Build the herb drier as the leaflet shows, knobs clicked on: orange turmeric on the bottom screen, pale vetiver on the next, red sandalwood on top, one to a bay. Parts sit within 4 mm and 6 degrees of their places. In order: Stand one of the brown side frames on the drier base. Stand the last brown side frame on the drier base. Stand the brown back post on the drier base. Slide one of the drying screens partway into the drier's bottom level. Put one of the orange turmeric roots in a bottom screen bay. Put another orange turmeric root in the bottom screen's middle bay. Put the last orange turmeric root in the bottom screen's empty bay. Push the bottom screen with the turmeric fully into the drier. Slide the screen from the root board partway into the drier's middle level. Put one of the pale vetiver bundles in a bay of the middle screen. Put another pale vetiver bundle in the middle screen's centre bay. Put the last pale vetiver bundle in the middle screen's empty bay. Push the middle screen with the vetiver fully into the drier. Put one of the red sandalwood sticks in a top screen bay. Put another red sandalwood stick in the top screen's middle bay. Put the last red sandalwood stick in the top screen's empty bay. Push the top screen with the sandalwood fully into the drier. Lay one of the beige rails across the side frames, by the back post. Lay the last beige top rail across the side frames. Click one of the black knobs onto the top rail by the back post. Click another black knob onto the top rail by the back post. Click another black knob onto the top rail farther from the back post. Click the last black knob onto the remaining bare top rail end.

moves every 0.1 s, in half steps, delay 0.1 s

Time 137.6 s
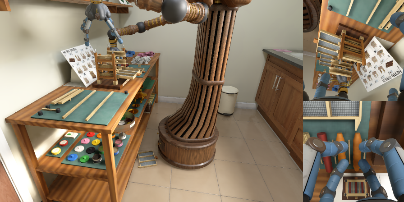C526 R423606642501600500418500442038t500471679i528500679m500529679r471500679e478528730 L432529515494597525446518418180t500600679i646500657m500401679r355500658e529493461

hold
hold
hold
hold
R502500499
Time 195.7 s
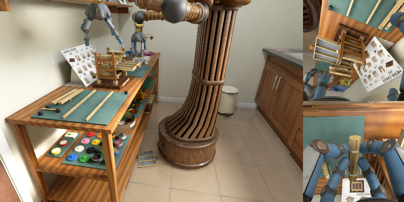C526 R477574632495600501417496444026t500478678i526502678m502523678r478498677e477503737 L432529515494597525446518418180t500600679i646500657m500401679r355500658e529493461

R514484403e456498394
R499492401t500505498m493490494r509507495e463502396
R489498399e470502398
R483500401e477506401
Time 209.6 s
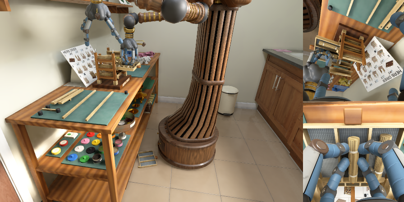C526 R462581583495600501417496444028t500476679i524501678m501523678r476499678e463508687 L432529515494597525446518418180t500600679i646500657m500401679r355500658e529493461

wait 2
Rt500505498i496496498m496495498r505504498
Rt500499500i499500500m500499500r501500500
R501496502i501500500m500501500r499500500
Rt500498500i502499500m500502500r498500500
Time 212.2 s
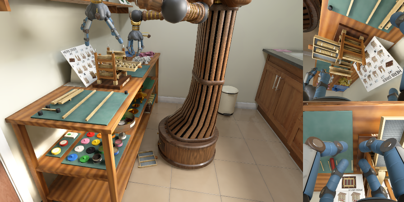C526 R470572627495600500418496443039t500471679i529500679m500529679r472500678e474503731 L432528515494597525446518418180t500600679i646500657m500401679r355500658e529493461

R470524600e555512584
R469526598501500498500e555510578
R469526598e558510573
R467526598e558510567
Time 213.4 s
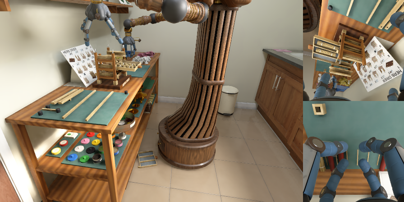C526 R448590691499600500418499442039t500471679i529500679m500529679r472500678e512509774 L432529516494597525446518418180t500600679i646500657m500401679r355500658e529493461

R467526596e533502520
R467526596
R471532589
R477542575502500499500
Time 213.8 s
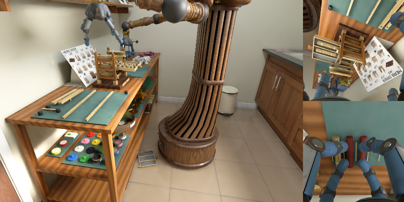C526 R440595712499600499418499442039t500471679i529500679m500529679r472500678e520510779 L432529516494597525446518418180t500600679i646500657m500401679r355500658e529493461

R483542552
R492538525e499518496
R500526508e495510495
R502510499
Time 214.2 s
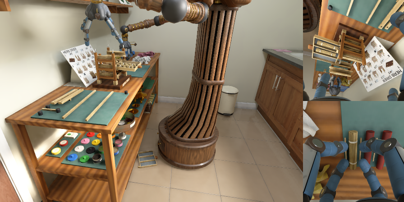C526 R436605725500600500418500442039t500471679i529500679m500529679r472500678e523515780 L432529516494597525446518418180t500600679i646500657m500401679r355500658e529493461

R502500499
hold
hold
R502510499t500499500i501500500m500501500r498500500
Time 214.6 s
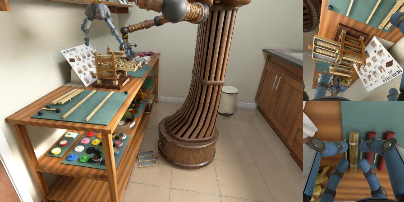C526 R436606725500600500418500442039t500471679i529500679m500529679r472500678e523515780 L432529516494597525446518418180t500600679i646500657m500401679r355500658e529493461

R500524500
R500538500
R502544499498498501500i501500500r499500501
R502536499
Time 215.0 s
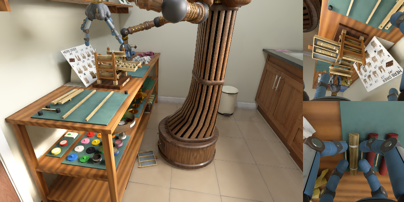C526 R436613725500600500419500442040t500470679i529500679m500530679r470500678e523520779 L432529516494597525446518418180t500600679i646500657m500401679r355500658e529493461

R502524501
R502512499e490500494
Re490500494
hold
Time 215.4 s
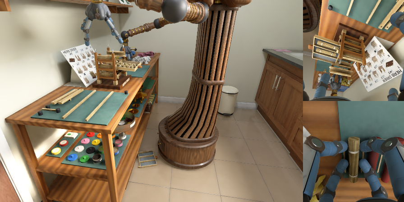C526 R436616725499600500419499441040t500470679i530500678m501529679r470500678e523520778 L432528516494597525446518418180t500600679i646500657m500401679r355500658e529493461

Rm499501501
Rt500502501i498500501m499498501r502501501
Rt500504500i496500500m499496500r504501500
Rt500505500m500495500
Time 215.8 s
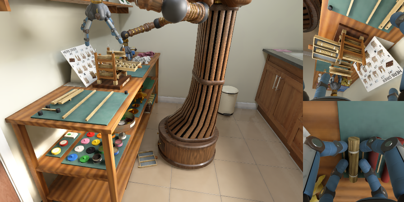C526 R436616725499600500419499441039t500470679i530500678m500529679r470499679e523521778 L432529516494597525446518418180t500600679i646500657m500401679r355500658e528493461

Rt500506500i495500500m500494500r505501500
Rt500500499i496500500r504500500
Rt500503498i499500499m500499499r501500499
Rt500506496i495500497m499495497r505501497
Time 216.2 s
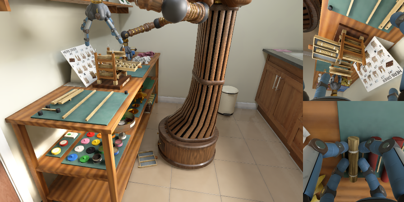C526 R436616725499600500419499442033t500473680i526500679m500525679r473499679e523521778 L432529516494597525446518418180t500600679i646500657m500401679r355500658e528493461

Rt500510496i492500495m499491495r509501495
Rt500510495i491499495m499490495r510501495
Rt500510496i492499497r509501496
Ri493498497m498491496r508501497
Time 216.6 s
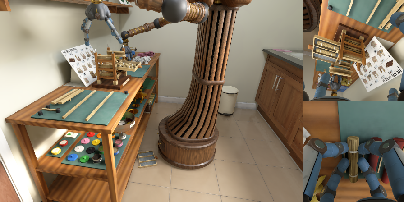C526 R436617725499600500419499442030t500474679i524501677m501523677r475499677e523521778 L432529516494597525446518418180t500600679i646500657m500401679r355500658e528493461

Rm497492496
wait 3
Ri493496497m496492496
R501502498
R502488499
R501470498
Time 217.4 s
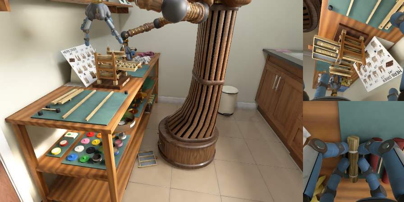C526 R436617725500600500419500442029t500474679i523501677m502523677r476499677e522521778 L432529516494597525446518418180t500600679i646500657m500401679r355500658e529493461

R501442496
R507424490501500502500i493495497r508504497e498462507
R518430462e490462503
R530446429e482478495
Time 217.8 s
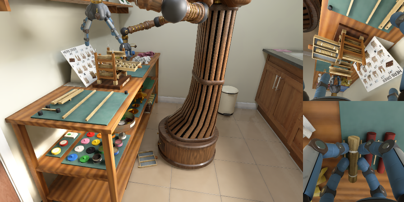C526 R436606724499600500419499441028t500475679i524501677m501523677r476498677e523515780 L432529516494597525446518418180t500600679i646500657m500401679r355500658e529493461

R536460413500502500500e476488490
R539468408e469492484
R540470406500500500500t500508496i493494497m495492497r508504496e463496479
R541470408e460498476
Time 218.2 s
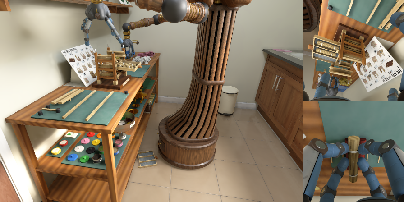C526 R443596706498600500418498442028t500475679i524501677m501523677r476498677e519511778 L432529516494597525446518418180t500600679i646500657m500401679r355500658e529493461

R541470408e455496471
R541470408500500500500e452496470
R539470408e446496461
R539470408498502501500i493493497m495491496r508505496e444498455
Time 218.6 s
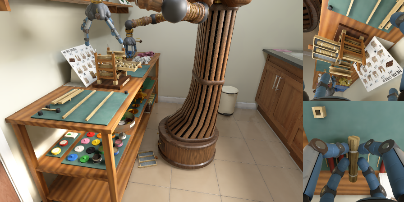C526 R452590685497600501418498442028t500475678i524501677m501523678r476498677e510510773 L432529516494597525446518418180t500600679i646500657m500401679r355500658e529493461

R541470408e443496451
R541472408500500500500
R541470408
R541470408498500501500
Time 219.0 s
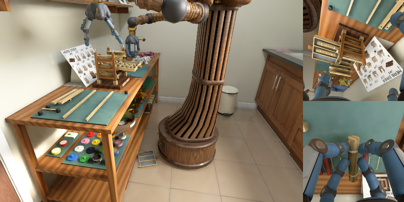C526 R460583665496600501418498443028t500475678i524501677m501523678r476499677e497508762 L432528516494597525446518418180t500600679i646500657m500401679r355500658e529493461

R541470410e441496429
R539470410500500500500e437486422
R539472408i493493496m494491495r508506496e438492411
R536476405498500501500e444494410
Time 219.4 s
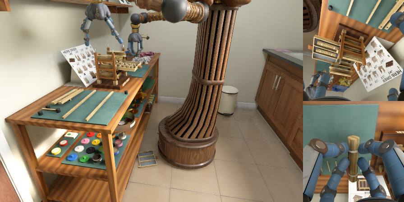C526 R469577644496600501418497443028t500475678i524501677m501523678r476499677e483506747 L432529515494597525446518418180t500600679i646500657m500401679r355500658e529493461

R529478403
R525484404500500500500
R516490402
R510496400e464502394
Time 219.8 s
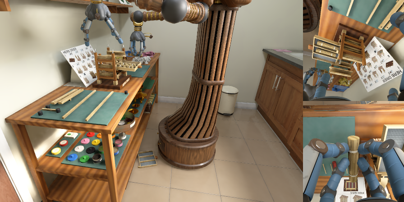C526 R475572622495600502418497444028t500475678i524501677m501523678r476499677e471505725 L432529515494597525446518418180t500600679i646500657m500401679r355500658e529493461

R501502400e471498396
R491506409
R472514445
R453522486i493493497m493491496r508507496
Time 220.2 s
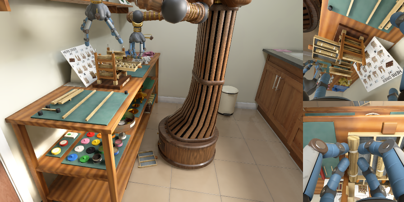C526 R475572600496600502418498444028t500475678i524501677m501523678r476499677e464505702 L432529515494597525446518418180t500600679i646500657m500401679r355500658e529493461

R453520509
R466514513
R484506509
R495502504
